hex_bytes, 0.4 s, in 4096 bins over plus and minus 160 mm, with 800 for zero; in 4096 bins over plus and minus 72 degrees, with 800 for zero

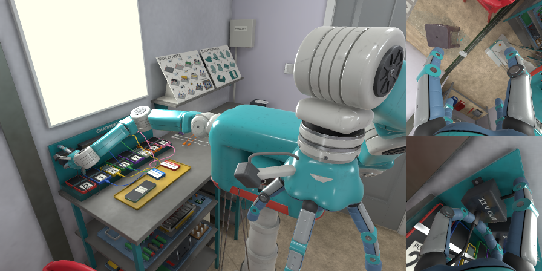R -622 585 993, -69 42 59, 54 -24 81, 6, tips 0 -8 111, 84 0 117, 0 11 112, -84 0 117. L 129 254 233, -1 100 0, -83 -1 56, 126, tips 0 73 123, 73 0 123, 0 -73 123, -73 0 123. Base. Camera 741, -1 42 91, 100 2 0

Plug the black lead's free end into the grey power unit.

7DF7E37C38057FC7FDFFF8008287C37D68008208007D97B281780080E800800800800800800000800800800800800800800800800800800800800800800
